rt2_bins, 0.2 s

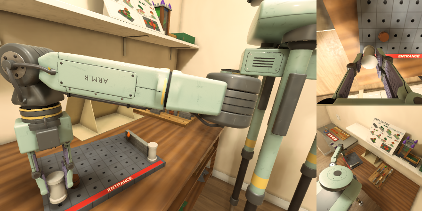R 562 518 91, -5 1 -100, -39 -92 1, 31. Base. Camera 254 662 355, 41 -87 -28, -90 -44 6

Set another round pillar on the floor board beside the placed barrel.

0 128 128 118 128 128 128 255 128 128 128
